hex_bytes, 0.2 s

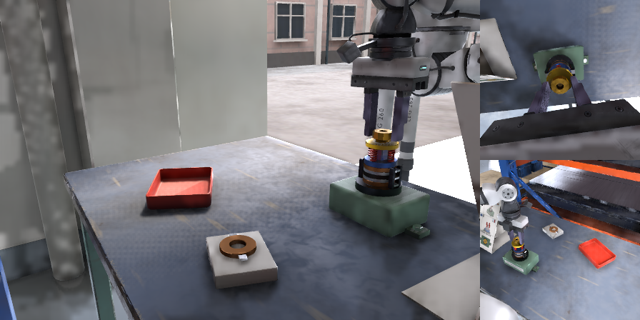R 240 152 617, 0 100 0, -60 0 80, 41. Base. Camera 311, -1 30 95, 100 3 0

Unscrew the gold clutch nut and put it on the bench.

8058007FB7F97E9CECBF6800800800
